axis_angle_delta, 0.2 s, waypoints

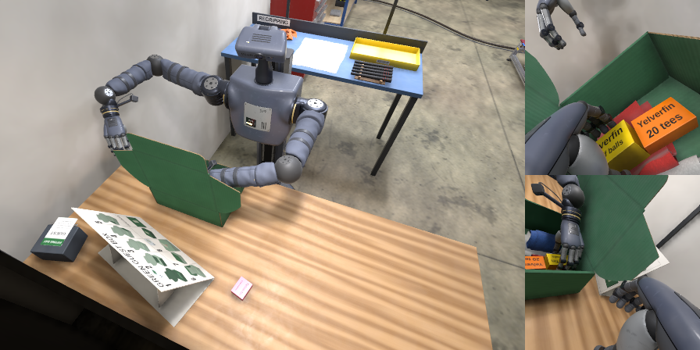R 431 -458 191, 15 14 -98, 72 66 21, 64, tips 15 8 124, 21 86 125, 4 86 125, -13 87 122, -28 89 109. L 462 -201 46, 0 -17 -99, 1 99 -17, 62, tips 15 -8 125, 21 -85 126, 4 -85 125, -12 -86 122, -28 -88 109. Base. Camera 970 329 962, -61 -21 -76, -35 93 2

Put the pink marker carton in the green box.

right position: 0.0 0.0 0.0; thumb: 0.0 0.0 0.0; index: 0.0 0.0 0.0; middle: 0.0 0.0 0.0; ring: 0.0 0.0 0.0
left position: 0.0 0.0 0.7; thumb: 0.0 0.0 0.0; index: 0.0 0.0 0.0; middle: 0.0 0.0 0.0; ring: 0.0 0.0 0.0; little: 0.0 0.0 0.0
base: 0.0 0.0 0.0
